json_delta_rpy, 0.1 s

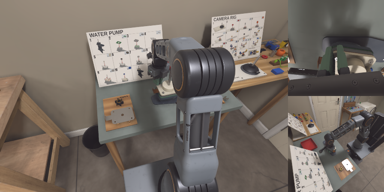R 518 -54 99, 0 0 -100, 37 -93 0, 9. Base. Head -14 49. Camera 16 147 590, 64 -16 -75, -25 -97 0

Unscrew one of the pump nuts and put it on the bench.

{"arm": {"position": {"x": -2.0, "y": 2.3, "z": 0.0}, "rotation": {"roll": -0.2, "pitch": 0.1, "yaw": 12.5}, "grip": 0.00}}
